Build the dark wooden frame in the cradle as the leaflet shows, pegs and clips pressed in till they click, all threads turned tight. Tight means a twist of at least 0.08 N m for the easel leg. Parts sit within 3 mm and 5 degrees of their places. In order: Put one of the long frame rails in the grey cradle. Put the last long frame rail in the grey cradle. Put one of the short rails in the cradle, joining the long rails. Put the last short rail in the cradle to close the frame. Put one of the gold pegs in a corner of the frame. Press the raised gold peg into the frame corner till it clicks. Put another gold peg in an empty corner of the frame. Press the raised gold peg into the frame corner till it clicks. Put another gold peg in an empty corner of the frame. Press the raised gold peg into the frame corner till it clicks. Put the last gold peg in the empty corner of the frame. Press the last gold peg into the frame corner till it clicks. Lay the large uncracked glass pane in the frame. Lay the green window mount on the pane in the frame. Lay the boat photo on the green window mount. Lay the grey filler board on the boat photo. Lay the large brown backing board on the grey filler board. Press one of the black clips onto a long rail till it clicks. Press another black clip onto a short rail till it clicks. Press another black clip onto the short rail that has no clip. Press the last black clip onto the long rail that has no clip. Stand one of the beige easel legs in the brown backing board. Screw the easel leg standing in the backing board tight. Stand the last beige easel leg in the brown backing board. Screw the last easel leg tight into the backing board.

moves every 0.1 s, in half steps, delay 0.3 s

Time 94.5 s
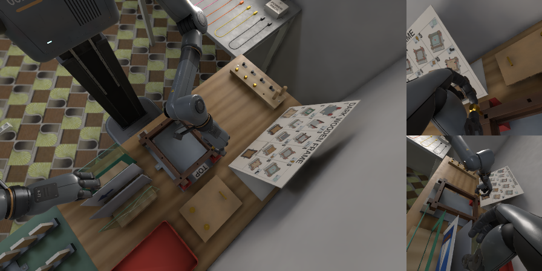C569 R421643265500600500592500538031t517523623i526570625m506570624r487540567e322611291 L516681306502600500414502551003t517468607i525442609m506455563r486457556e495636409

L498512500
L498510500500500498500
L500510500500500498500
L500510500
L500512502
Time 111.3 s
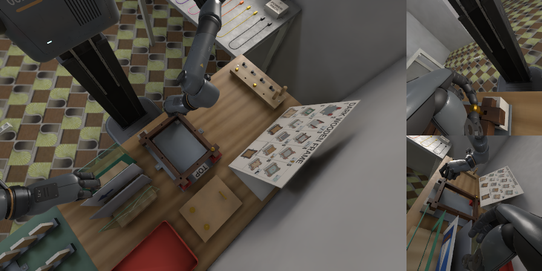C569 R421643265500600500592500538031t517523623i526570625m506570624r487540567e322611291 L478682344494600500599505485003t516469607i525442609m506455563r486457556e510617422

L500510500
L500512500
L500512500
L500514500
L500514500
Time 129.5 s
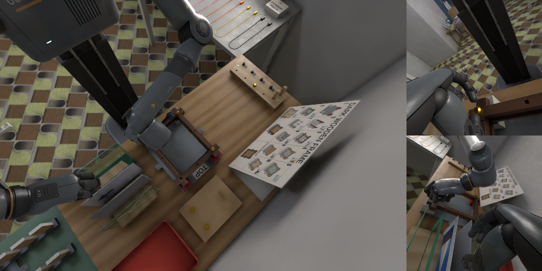C569 R421643265500600500592500538031t517523623i526570625m506570624r487540567e322610291 L448683318499600501590501457010t517472607i525436609m506456568r487458560e498624384

Li500505500
Li500505500
Lt500498500i500505500
Lt500498500i500505500
Lt500496500i500505500
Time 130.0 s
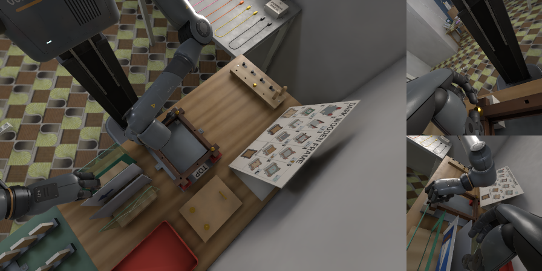C569 R421643265500600500592500538031t517523623i526570625m506570624r487540567e322610291 L448683318499600501590501457003t518468607i525441609m506456575r487460567e498624384

Lt500496500
Lt500496500
Lt500496500i500501500
L500504500t500496500
L500510500t500498500
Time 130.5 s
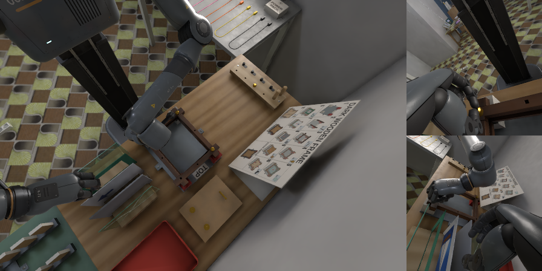C569 R421643265500600500592500538031t517523623i526570625m506570624r487540567e322610291 L448683318499600501590501457000t518464608i524449609m506456575r487460567e498624384

L500512500t500495497i499506496m500500499r500500499
L500516500t502488493i499513491m500500497r500500497
L500520500t503481488i498519485
L502520500t504480488i499520485m500500497r500500497
L502524500m500500497r500500497
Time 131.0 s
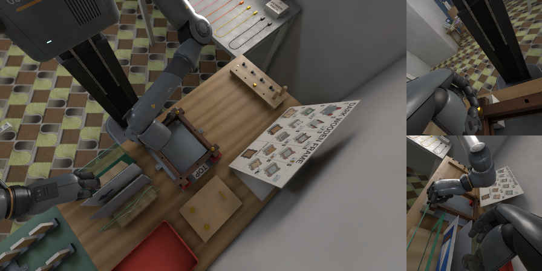C569 R421643265500600500592500538031t517523623i526570625m506570624r487540567e322610291 L448684318499600501590501457000t518460607i524449609m506456574r487460567e497624384

L502524500i499517487m500500497r500500497
L502522500t506482490m500500497r500500497
L502528500m500500497r500500497
L502532500m500500497
L502502498m500500497r500499498
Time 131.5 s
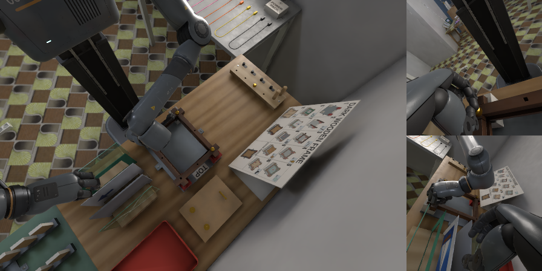C569 R421643265500600500592500538031t517523623i526570625m506570624r487540567e322610291 L448686317499600501590501457000t515458605i524453606m506456570r487460562e497624384

Lm500500497r500499498
Lt506484491i499515489
Lt504499501i500501500m500499500r500499500
Lt504507505i501492505m500500504r500500503
Lm500501507r500501506
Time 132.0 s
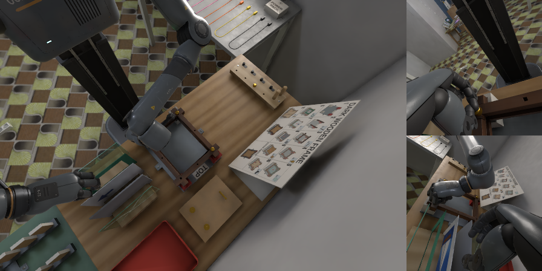C569 R421643265500600500592500538031t517523623i526570625m506570624r487540567e322611291 L448686317499600502590501457000t514455604i524454606m506456565r487459558e497625384

L500502502m500501507r500501506
L502500502t504504503m500500506r500501505
L502496502r500500503
L500494502r500500502
L500492502m500500501r500500502
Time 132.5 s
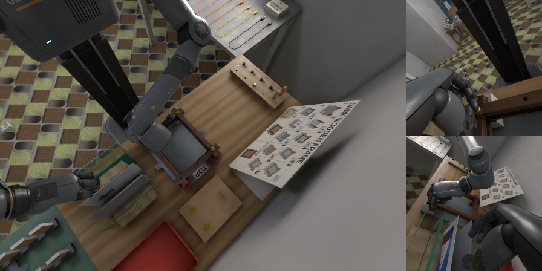C569 R421643265500600500592500538031t517523623i526570625m506570624r487540567e322610291 L448686317499600501590501457000t513454605i524454606m506457570r487459562e497624384

L500494500m500500501
hold
hold
hold
hold
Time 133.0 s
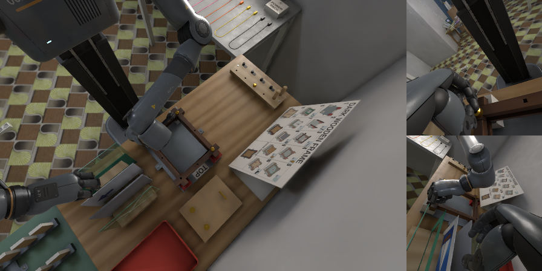C569 R421643265500600500592500538031t517523623i526570625m506570624r487540567e322610291 L448684318499600501590501457000t513455605i524453607m506456574r487460566e497624384

hold
Lt503505502i500496502
hold
Li501495502
Lt503505502
Lt502505502
Lt502502500i500499499r500500499
L500498500t501499499m500500498r500500498
L500480500t501501500i500498500
L502456502t501509501i501491501m500500499r500501500
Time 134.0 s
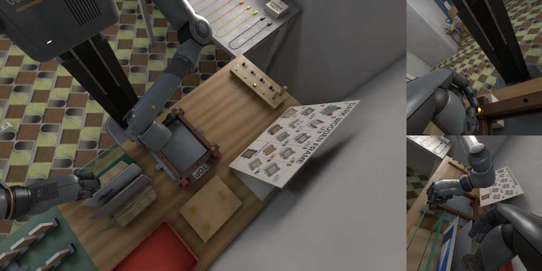C569 R421643265500600500592500538031t517523623i526570625m506570624r487540567e322610291 L448684317499600501590501457000t515459607i524448609m506456575r487460567e497624384

L524448516500486500500t500515501i501485501m500500502r500500501
L554454532500470500500t500514501i501487500r500500502
L578476546500458502500
L590500554500454502500t501503500
L596514558500450502500
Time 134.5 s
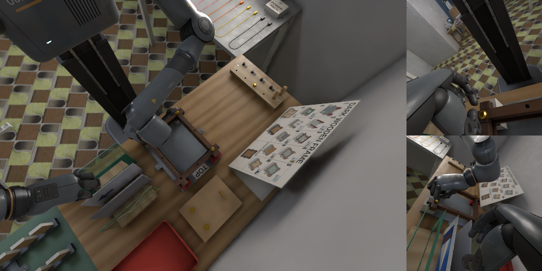C569 R421643265500600500592500538031t517523623i526570625m506570624r487540567e322610291 L450677319500600501592501461002t516466607i525440609m506456573r487460566e500622387

L594516556500450500500
L594516556500450500500t501499500i500501500
L594516556500450500500
L594516556500450500500
L596516556500450500500
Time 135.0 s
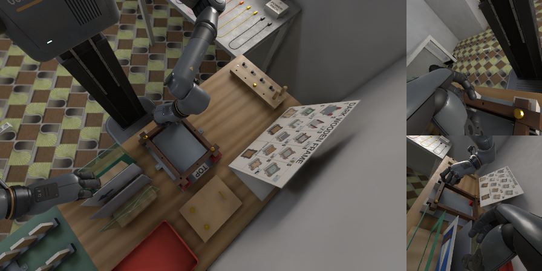C569 R421643265500600500592500538031t517523623i526570625m506570624r487540567e322611291 L474676333499600501600501504014t516474607i526433609m506456575r487460567e509620416

L596516556500450500500
L594516558500450500500
L594514556500450500500e490462560
L596514558500450500500e490462552
L594516558500450500500e486468546
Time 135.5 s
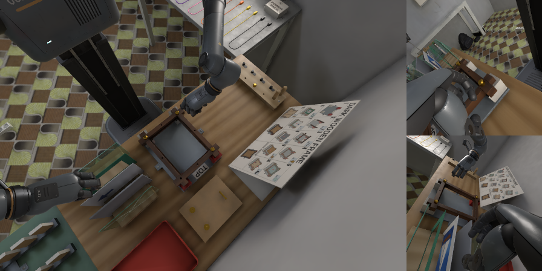C569 R421643265500600500592500538031t517523623i526570625m506570624r487540567e322611291 L499680349498600500587501549012t517474607i526434609m506456575r487460567e508612441

L592516556498450500500e486474540
L594514556498450500500
L594514558500450498500
L594514558500450498500
L592516556500450500500
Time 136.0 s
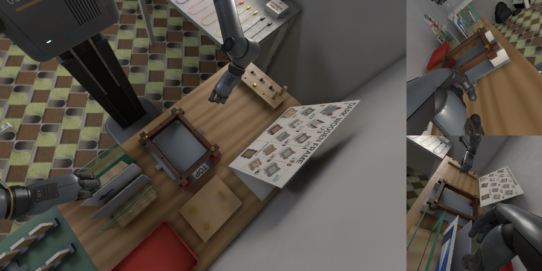C569 R421643265500600500592500538031t517523623i526570625m506570624r487540567e322610291 L525684364498600499555502584012t517474607i526434609m506456575r487460567e504603455

L594516556500450500500
L594516556500450498500
L586514552500454498500e500498500
L576514548500460498500
L554516532500470498500
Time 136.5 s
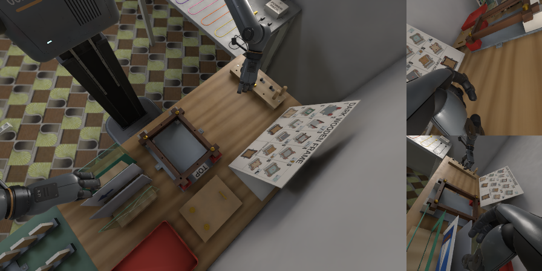C569 R421643265500600500592500538031t517523623i526570625m506570624r487540567e322611291 L550688380498600498510502600012t517474607i526434609m506456575r487460567e501601460

L528522516500484498500
L512516506502494498500
hold
L500500500500500500500
hold
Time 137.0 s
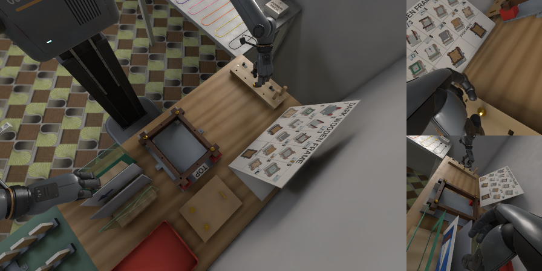C569 R421643265500600500592500538031t517523623i526570625m506570624r487540567e322610291 L568693390500600498477502597012t517474607i526434609m506456575r487460567e501603459

hold
L498512494
L500526490
L500528490498500500500
L500522492
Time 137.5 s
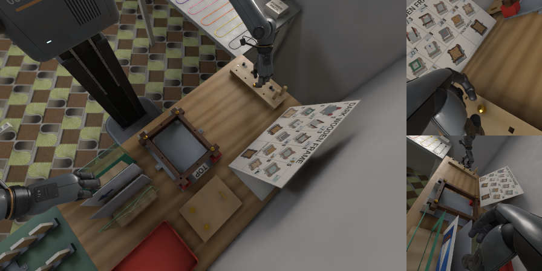C569 R421643265500600500592500538031t517523623i526570625m506570624r487540567e322610291 L568693391500600498477502597012t517474607i526434609m506456575r487460567e501604459

L500516496
L500512500500502498500
hold
L500500500500500500500
hold
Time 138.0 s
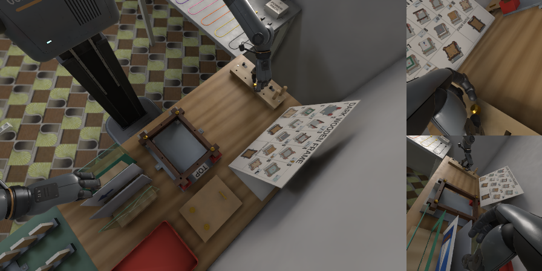C569 R421643265500600500592500538031t517523623i526570625m506570624r487540567e322610291 L568700389500600497477503597012t517474607i526434609m506456575r487460567e501609456

hold
Lt500496500i500505500
hold
Li500505500
Lt500498500i500505500
Lt500498500i500505500
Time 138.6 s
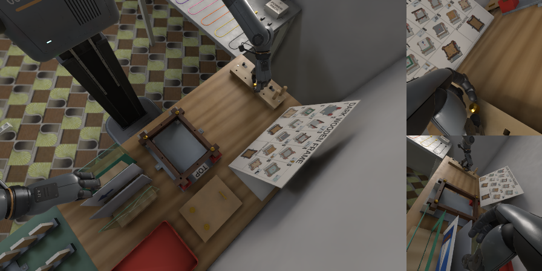C569 R421643265500600500592500538031t517523623i526570625m506570624r487540567e322610291 L569700389500600497477503597010t517472607i526436609m506456575r487460567e501609455

Li500505500
L498502500t500500499i500501499r500500499
Lt501497498i500504497m500500497r500500497
Lt501494497i499506495
L500502500m500500497r500500497
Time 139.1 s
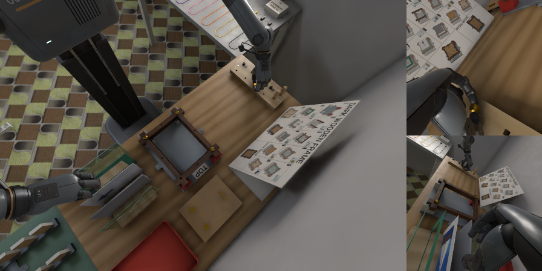C569 R421643265500600500592500538031t517523623i526570625m506570624r487540567e322610291 L569700389501600497477503597004t517470608i525442610m506456575r487460567e501609455

Lt501492498i499508497m500500497r500500497
Lm500500497r500500497
L500502500m500500497r500500497
Lm500500497r500500497
Li499508496m500500497
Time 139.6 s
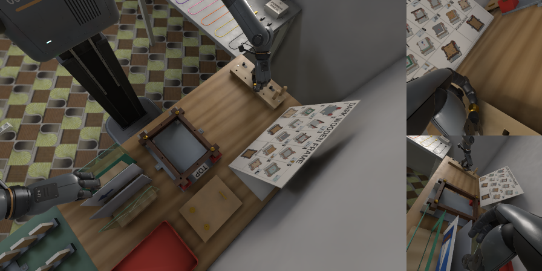C569 R421643265500600500592500538031t517523623i526570625m506570624r487540567e322610291 L568700388500600497477503597003t517468606i525442609m506456571r487460562e501610455

Lm500500497r500499497
hold
Lm500500497
Lr500499499
hold
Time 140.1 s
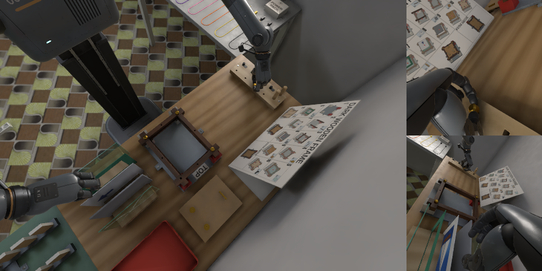C569 R421643265500600500592500538031t517523623i526570625m506570624r487540567e322610291 L568700388501600497477503597003t517468607i525442609m506456566r487459558e501610455

hold
L502478502
L498456498
L480448472500504500500
L454456444500510500500
L442466424500512500500
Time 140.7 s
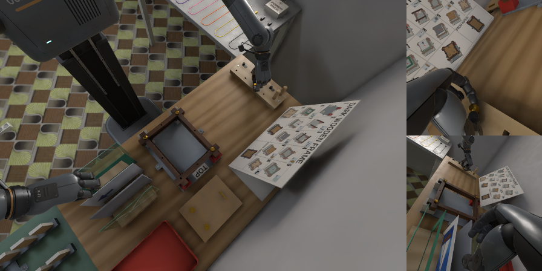C569 R421643265500600500592500538031t517523623i526570625m506570624r487540567e322610291 L568699388500600497477503597003t517468607i525442609m506456564r487458557e501609456

L438476416500512500500
L440482414500514500500
L438482416500514500500e514504478
L436482418498512500500e514506476
L436482416498512500500e510518472
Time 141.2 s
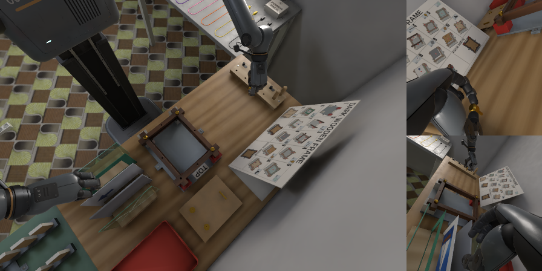C569 R421643265500600500592500538031t517523623i526570625m506570624r487540567e322610291 L557688373500600498485502599003t516468607i525442609m506456564r487458557e503602458

L436482416500514500500
L436482416500514500500
L438484416500512500500
L436482416498514500500
L436482418498514500500
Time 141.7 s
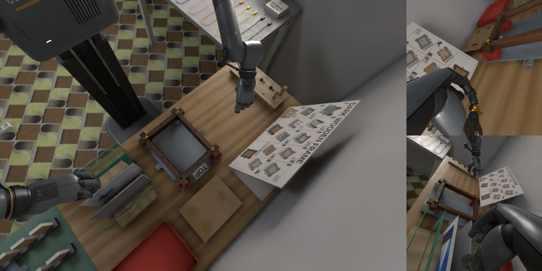C569 R421643265500600500592500538031t517523623i526570625m506570624r487540567e322610291 L540683350500600498498502600003t516468607i525442609m506456564r487458557e506606451

L436482418500512500500
L436482416500512500500
L438482416500514500500
L438482416500514500500
L436482418500512500500
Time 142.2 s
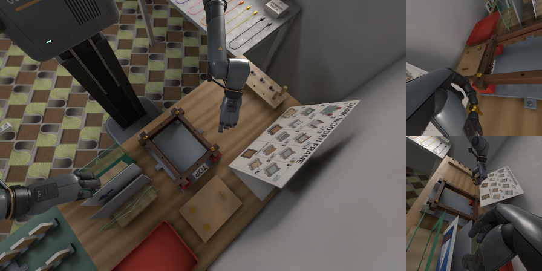C569 R421643265500600500592500538031t517523623i526570625m506570624r487540567e322610291 L523679327500600497510503599003t516468607i525442609m506456564r487458557e508615437

L436482418498512500500
L438482418498514500500
L436482418500514500500t503493498i499509495m500499500r500499499
L434482416500512500500
L438486418500512500500
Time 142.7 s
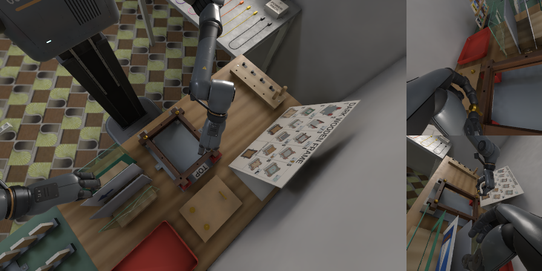C569 R421643265500600500592500538031t517523623i526570625m506570624r487540567e322610291 L506674304499600497522503598003t516468607i525442609m506456564r487458557e508621417

L440496422498512500500
L454520442498510500500
L472544464
L488548484498502500500
L498538498
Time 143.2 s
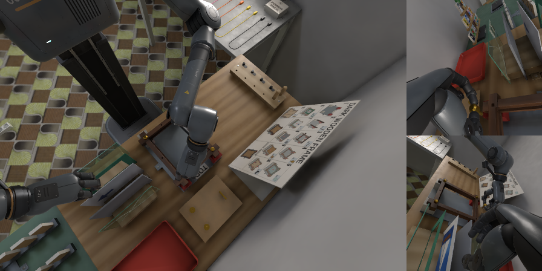C569 R421643265500600500592500538031t517523623i526570625m506570624r487540567e322610291 L489671282499600498534503594003t517469607i525442609m506455564r486457556e503621393

L502522502
hold
hold
hold
L500502502
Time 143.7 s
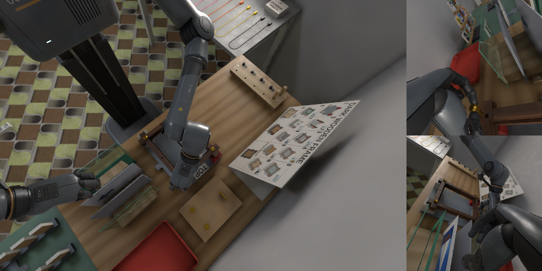C569 R421643265500600500592500538031t517523623i526570625m506570624r487540567e322610291 L485681277498600497536503593003t517469607i525442609m506455564r486457556e499624387

L498506504498500500500
L496508504496500500500
L496510504496500500500
L498512504496500502500
L500512502
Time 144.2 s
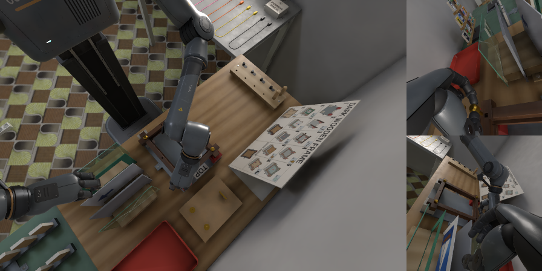C569 R421643265500600500592500538031t517523623i526570625m506570624r487540567e322610291 L485681277499600496536504593003t517469607i525442609m506455564r486457556e499625388

L502510500
L500510500
L500510500
L498512500
L500514502
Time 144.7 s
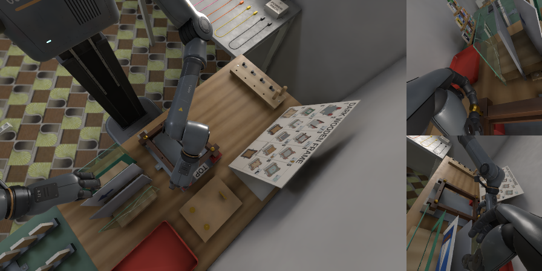C569 R421643265500600500592500538031t517523623i526570625m506570624r487540567e322610291 L485684277498600494536507593003t517469607i525442609m506455564r486457556e498626389

L500516502
hold
hold
Lt502493498i499508495
L500504500500498500500t501497499i500504498
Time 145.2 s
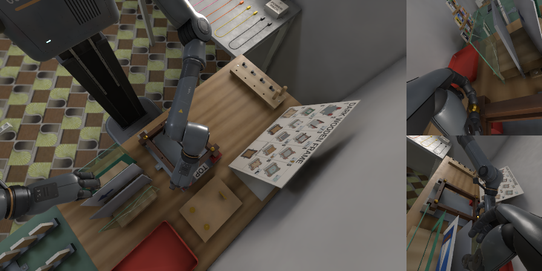C569 R421643265500600500592500538031t517523623i526570625m506570624r487540567e322610291 L485687277498600493536507593003t517469607i525442609m506455564r486457556e497627389

L500502500500496500500t500501500i500501500
L500500500502498500500i500499500
L500496500504502500500t500502500i500498500
L500484500510504498500t500502500i500497500
L500474500514502498500t500504500i500496500
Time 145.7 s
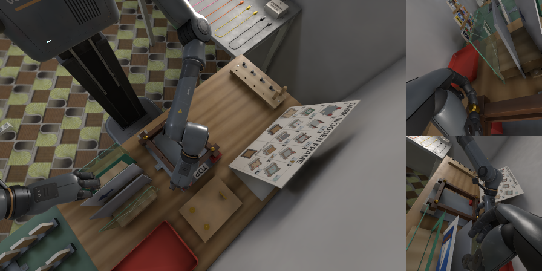C569 R421643265500600500592500538031t517523623i526570625m506570624r487540567e322610291 L485687277498600493535507593004t517469607i525442609m506455564r486457556e497627389

L500480500i500496500m500500501r500500501
Lt501500500i500496500m500501505r500501505
Lm500502507
Lm500501508r500501505
Lt500498500i500504499m500500507r500502507
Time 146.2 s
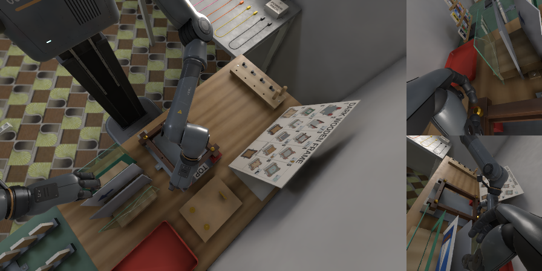C569 R421643265500600500592500538031t517523623i526570625m506570624r487540567e322610291 L485684278499600501536500593011t517473607i525438609m506455564r486457556e498624386

Lt500495500i500506499
hold
Li500505500
Li500504500
Lt500499500i500504500
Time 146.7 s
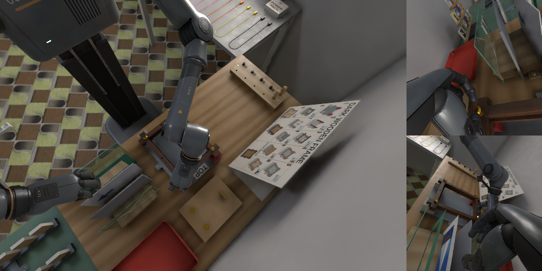C569 R421643265500600500592500538031t517523623i526570625m506570624r487540567e322610291 L485683278499600501536500593007t517471607i525439609m506456574r487460565e498624386

Lt500498500i500505500
Lt500496500i500505500
Lt500496500i500504500
Lt500496500
Lt500496500
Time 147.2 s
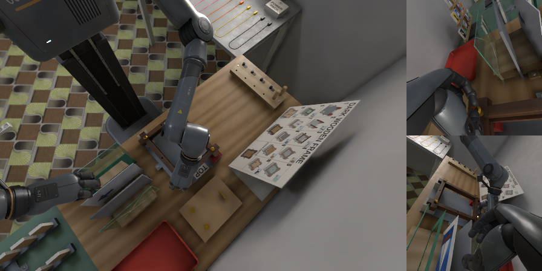C569 R421643265500600500592500538031t517523623i526570625m506570624r487540567e322610291 L485683278499600501536500593000t518467607i525445609m506456575r487460567e498624386

L500504500t500496500
L500508500t500496500
L500512500t500498499i500502499
L500516502t501492496i499509495m500500498r500500498
L500518502t503486491i499516489m500500497r500500497
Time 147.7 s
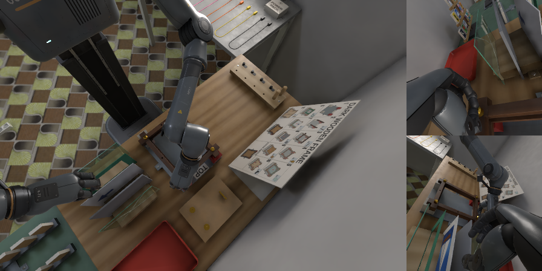C569 R421643265500600500592500538031t517523623i526570625m506570624r487540567e322610291 L485684278499600501536500593000t517461608i524449609m506456575r487460567e498624386

L502522502t504480487i499520484
L504524502t504481488i499518485m500500497r500500497
L504528504t504482489m500500497r500500497
L504530502t505482489i499518486m500500497
L502528502m500500497r500500497
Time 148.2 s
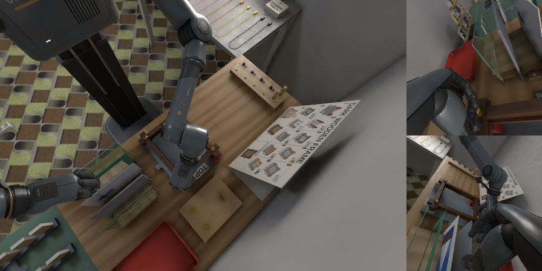C569 R421643265500600500592500538031t517523623i526570625m506570624r487540567e322610291 L484685277499600500536500593000t517459605i524451608m506456572r487460564e497625386

L502534502m500500497
L502538502m500500497r500499497
L504542504m500500497
L504506494500500500500t505481490m500500497r500499498
Lm500499498r500499498
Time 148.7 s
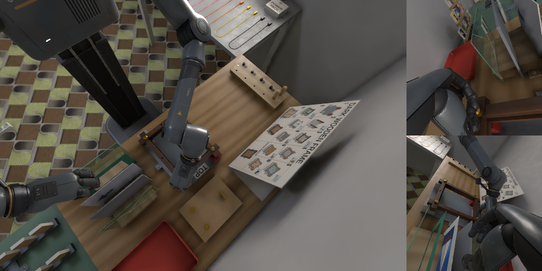C569 R421643266500600500592500538031t517523623i526570625m506570624r487540567e322610291 L485686277498600499536501593000t516459605i524452607m506456568r487460560e497625386

Lt505481489m500499498
Lt505489495i500509493m500499500r500499499
Lt505494498i500505497m500500501r500500501
Lt504503504i500496503m500501504r500500503
L502502502t504505505i501494504m500501506r500501506
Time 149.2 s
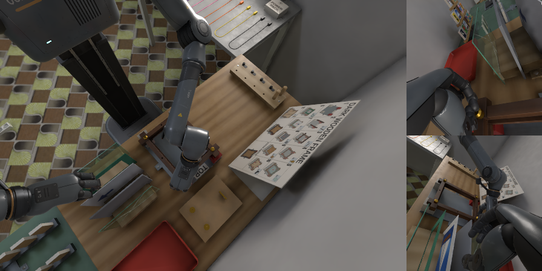C569 R421643265500600500592500538031t517523623i526570625m506570624r487540567e322610291 L485686276498600499537502593000t514456604i524454606m506455564r487458557e497625385

R502502498 Lt504504503m500501507r500501506
L500500500t504503502m500500506r500501506
L498498500t505498500i500501500
R500500500 L500494500t505495498i500505497m500500501r500500501
L500494500t504497499i500503498m500500498r500500498
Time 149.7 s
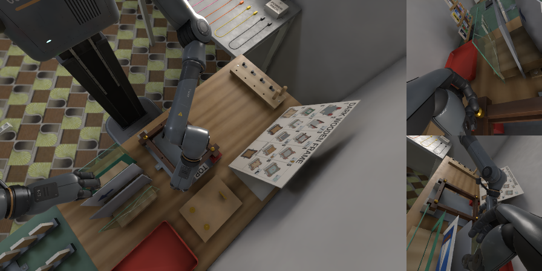C569 R421643265500600500592500538031t517523623i526570625m506570624r487540567e322610291 L485686276498600499536502593000t513456606i524452607m506456570r487459562e497625386

Lt503503502i500498501m500500499r500500499
Lm500500501r500500501
hold
Lt504498499i500502498
Lt504497498i500504497m500500499r500500499
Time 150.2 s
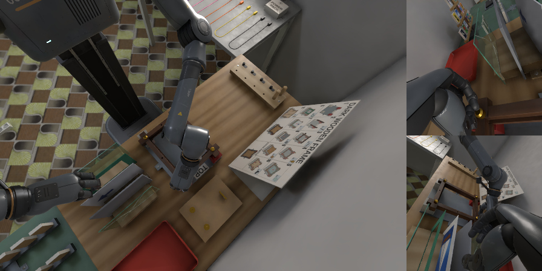C569 R421643265500600500592500538031t517523623i526570625m506570624r487540567e322610291 L485685276498600499536501593000t514456606i524451609m506456572r487459564e497625386

Lt504497499i500503498m500500498r500500498
Lt503499499i500502498m500500497r500500497
Lt503501500i500500499m500500497r500500497
Lt502502501i500498500m500500497r500500497
hold
Lt502502500i500498500m500500501r500500501
Li500499500m500500501r500500501
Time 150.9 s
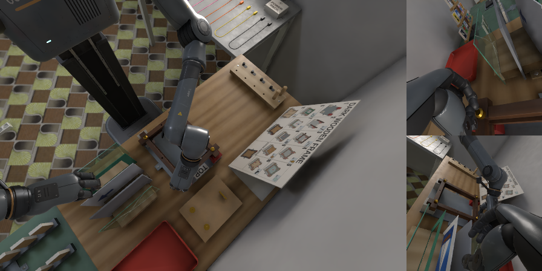C569 R421643265500600500592500538031t517523623i526570625m506570624r487540567e322610291 L485685276498600499536501593000t514456606i524451608m506456569r487459561e497625386

hold
R500494500 L500486500
R500484500 L500462500m500500499
R498484502 L502436504
R498492502 L504416508
R500498502 L514414524
L528424548502498502500
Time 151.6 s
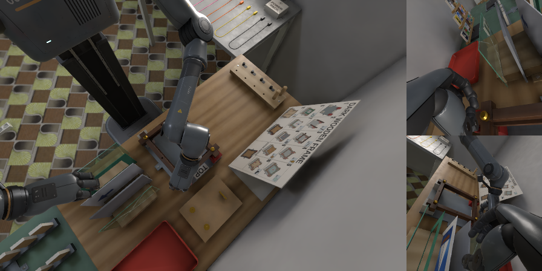C569 R421641265500600500592500538031t517523623i526570625m506570624r487540567e322610291 L485679276499600499536501593000t514458606i524449608m506456569r487459562e498624386

L540446568
L550464582502498502500
L554478588
L554482590502498502500
L554482588
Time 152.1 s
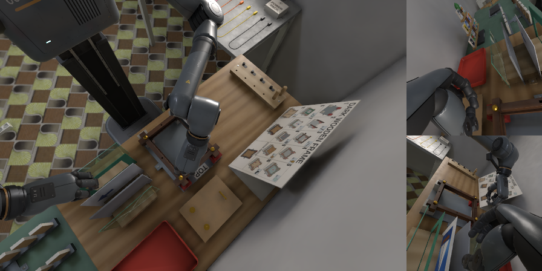C569 R421641265500600500592500538031t517523623i526570625m506570624r487540567e322609291 L492660288499600499535501593000t514458606i524449608m506456569r487459562e506619396

L554482588502498500500
L554482588502498500500
L556482590502498502500i500501500
L556482590502498502500
L556482588502496502500e498452580
